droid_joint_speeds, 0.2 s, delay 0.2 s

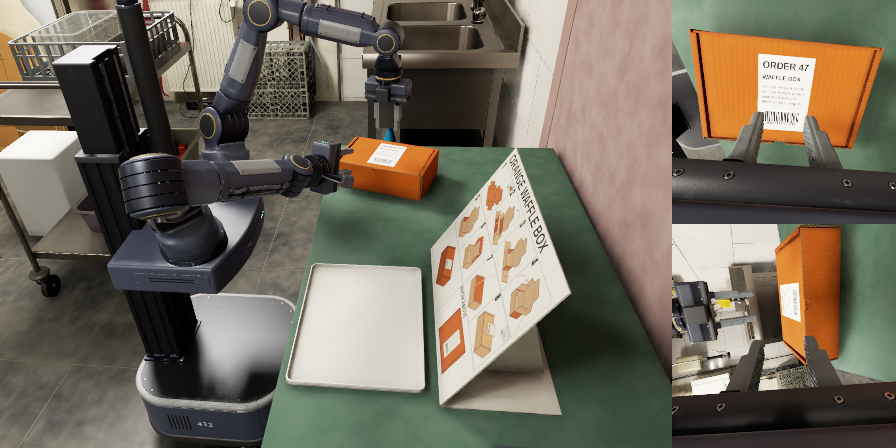R joints 57 38 75 128 53 8 -30, 430 -24 158, 42 86 -31, -9 -30 -95, 40. L joints -31 32 -28 74 -7 79 80, 521 171 167, 1 2 -100, 95 -31 0, 40. Torso joints 378. Base. Camera 547 -1113 744, -11 81 -57, 99 11 -4

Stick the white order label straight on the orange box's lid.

[0.00, 0.00, 0.00, 0.00, 0.00, 0.00, 0.00, 0.63, 0.07, 0.00, -0.01, -0.16, 0.02, 0.13, -0.08, 0.64, 0.000, 0.000, 0.000, 0.00]
